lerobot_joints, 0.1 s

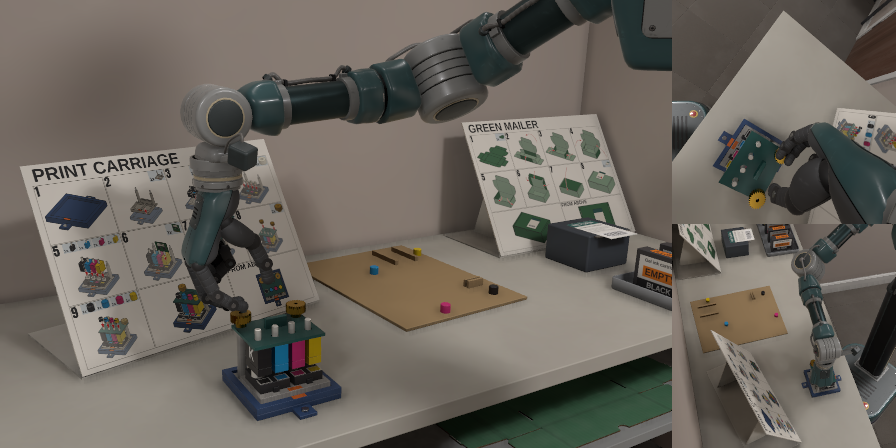R joints 56 16 -74 73 57 -86 3, 511 -10 134, -38 -47 -80, 50 62 -61, 32, tips 15 23 124, 24 70 125, 7 70 125, -10 40 66, -21 39 59. Torso joints 910. Base. Camera 53 692 445, 42 -87 -26, -90 -44 1
{"j1.pos": 56.0, "j2.pos": 15.5, "j3.pos": -74.0, "j4.pos": 72.8, "j5.pos": 56.8, "j6.pos": -85.8, "j7.pos": 3.0, "grip.pos": 33, "thumb_x.pos": 14.9, "thumb_y.pos": 23.4, "thumb_z.pos": 124.3, "index_x.pos": 24.1, "index_y.pos": 70.0, "index_z.pos": 125.0, "middle_x.pos": 6.5, "middle_y.pos": 69.9, "middle_z.pos": 125.4, "ring_x.pos": -10.1, "ring_y.pos": 40.0, "ring_z.pos": 65.9, "little_x.pos": -21.2, "little_y.pos": 39.4, "little_z.pos": 59.3, "t1.pos": 910.4, "forward.pos": 0.0, "left.pos": 0.0, "turn_left.pos": 0.0}

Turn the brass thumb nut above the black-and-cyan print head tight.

{"j1.pos": 57.8, "j2.pos": 15.2, "j3.pos": -77.7, "j4.pos": 73.5, "j5.pos": 59.0, "j6.pos": -84.1, "j7.pos": -22.2, "grip.pos": 33, "thumb_x.pos": 14.9, "thumb_y.pos": 23.5, "thumb_z.pos": 124.3, "index_x.pos": 24.2, "index_y.pos": 70.2, "index_z.pos": 125.1, "middle_x.pos": 6.6, "middle_y.pos": 69.7, "middle_z.pos": 125.3, "ring_x.pos": -10.2, "ring_y.pos": 40.3, "ring_z.pos": 65.5, "little_x.pos": -21.5, "little_y.pos": 39.4, "little_z.pos": 58.6, "t1.pos": 910.4, "forward.pos": -0.1, "left.pos": -0.1, "turn_left.pos": 0.0}
